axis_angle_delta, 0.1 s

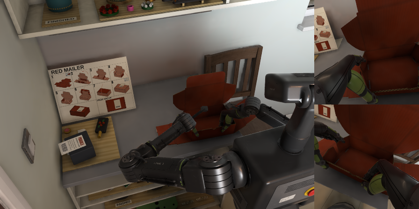R 438 -46 829, -16 37 -91, 98 -2 -18, 0, tips 16 34 123, 21 46 124, 5 47 122, -12 47 122, -27 49 109. L 490 101 841, 8 -41 -91, -98 -18 -1, 96, tips 15 17 121, 22 -109 122, 3 -112 123, -13 -111 119, -28 -109 99. Base. Camera -335 487 1794, 72 -19 -66, -29 -96 -3

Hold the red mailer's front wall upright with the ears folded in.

right position: -0.1 0.0 -0.3; rotation: -0.67 0.74 0.10 0.5; thumb: 0.0 -0.1 0.0; index: 0.0 0.1 0.0; middle: 0.0 0.1 0.0; ring: 0.0 0.1 0.0; little: 0.0 0.0 0.0
left position: 0.0 0.0 -0.1; rotation: -0.71 0.69 0.11 0.6; thumb: 0.0 0.0 0.0; index: -0.8 -0.7 -0.4; middle: 0.7 1.1 0.2; ring: 0.0 0.0 0.0; little: 0.0 0.0 0.0
base: 0.0 0.0 0.0
